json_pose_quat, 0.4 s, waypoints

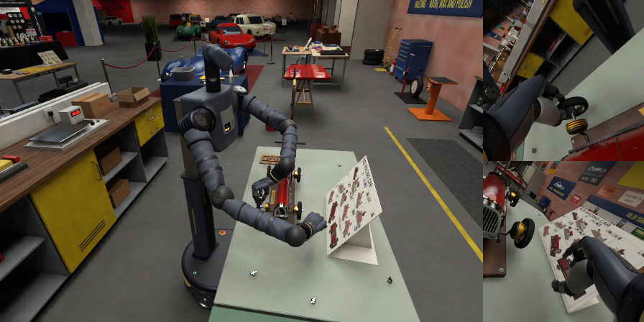R 618 -231 89, 15 50 -85, 27 81 53, 35, tips 15 13 124, 14 81 126, 6 43 74, -10 40 66, -22 39 59. L 346 -165 99, -1 -25 -97, 96 26 -7, 0, tips 16 -37 124, 16 -56 125, 6 -45 62, -10 -43 56, -22 -41 51. Base. Camera 700 -1112 892, -37 79 -49, 91 41 -3
{"right": {"position": [0.618, -0.231, 0.089], "rotation": [0.035, 0.150, 0.950, 0.271], "gripper": 0.035, "thumb": [0.015, 0.013, 0.124], "index": [0.014, 0.081, 0.126], "middle": [0.006, 0.043, 0.074], "ring": [-0.010, 0.040, 0.066], "little": [-0.022, 0.039, 0.059]}, "left": {"position": [0.346, -0.165, 0.099], "rotation": [0.073, 0.600, 0.790, -0.102], "gripper": 0.000, "thumb": [0.016, -0.037, 0.124], "index": [0.016, -0.056, 0.125], "middle": [0.006, -0.045, 0.062], "ring": [-0.010, -0.043, 0.056], "little": [-0.022, -0.041, 0.051]}, "base": [0.000, 0.000, 0.000]}

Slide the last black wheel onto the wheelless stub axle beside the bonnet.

{"right": {"ring": [-0.010, 0.041, 0.066], "little": [-0.021, 0.040, 0.059]}, "left": {"position": [0.353, -0.163, 0.099], "thumb": [0.018, -0.050, 0.119], "index": [0.018, -0.043, 0.120], "little": [-0.021, -0.041, 0.052]}, "base": [0.000, 0.000, -0.001]}
